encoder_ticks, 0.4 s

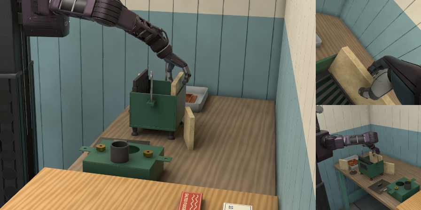R joints 90 40 -115 98 44 -52 80, 572 -142 204, 2 -2 -100, 100 2 2, 32, tips 12 17 104, 17 61 105, 3 61 105, -11 62 102, -23 63 91. Torso joints 709. Base. Camera 513 -1968 683, -1 95 -30, 100 2 3
3074,2503,744,3165,2549,1453,2960,32,12,17,104,17,61,105,3,61,105,-11,62,102,-23,63,91,709,0,0,2048

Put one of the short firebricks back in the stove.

3102,2511,754,3185,2580,1433,2940,32,12,16,104,17,61,105,3,62,105,-11,62,102,-23,63,91,709,0,0,2048
